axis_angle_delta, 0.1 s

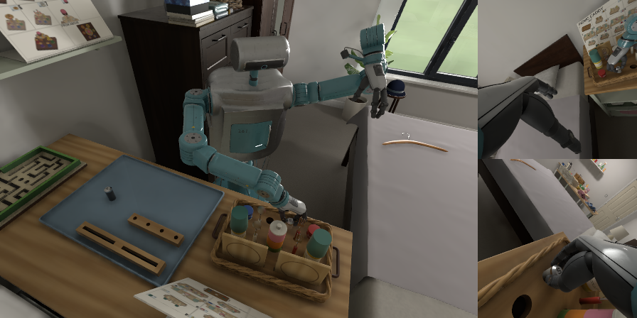R 622 23 65, 1 0 -100, 28 96 0, 20, tips 16 29 124, 21 62 125, 4 65 125. L 431 320 394, 0 0 -100, -100 0 0, 96, tips 15 12 123, 21 -106 124, 4 -106 125. Base. Camera 1047 -295 778, -73 20 -66, 23 97 4

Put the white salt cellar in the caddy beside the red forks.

right position: 0.0 0.0 -0.1; rotation: -0.70 0.70 0.16 0.1; thumb: 0.0 -0.1 0.0; index: 0.0 0.1 0.0; middle: 0.0 0.0 0.0
left position: 0.0 0.0 0.0
base: 0.0 0.0 0.0
